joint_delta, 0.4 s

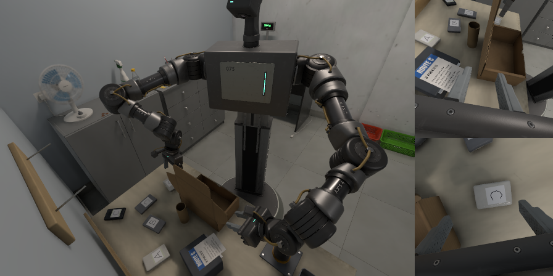R joints 87 39 -127 132 -66 -38 -155, 373 -302 102, 20 -10 -98, -44 -90 0, 110. L joints 71 21 -78 58 -70 36 17, 567 72 192, -27 -77 -57, -94 33 0, 40. Torso joints 800. Base. Camera 907 175 831, -71 -35 -62, -37 92 -10

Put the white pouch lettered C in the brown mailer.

R469544500461534471452500 L501499499498500502499500 B500500500
